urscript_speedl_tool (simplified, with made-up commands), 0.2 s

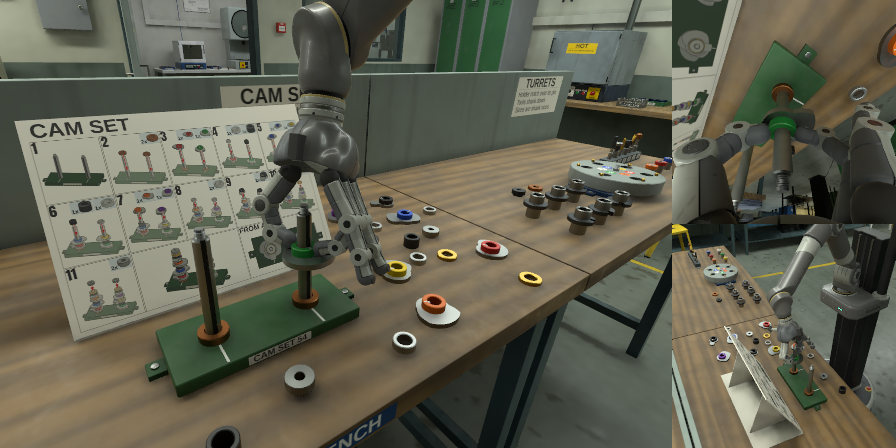R -36 253 450, -10 95 -29, 91 -3 -41, 28, tips 0 -29 157, 30 102 174, 0 23 159, -30 100 175. Camera 362, 1 43 90, 100 -3 0

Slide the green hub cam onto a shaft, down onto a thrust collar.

speedl(in_tool([0.024, -0.001, 0.091, -0.02, -0.54, -0.01]), a=5)
rq_move(233)
set_thumb([0.000, 0.000, 0.000])
set_index([0.000, 0.000, 0.000])
set_middle([0.000, 0.000, 0.000])
set_ring([0.000, 0.000, 0.000])
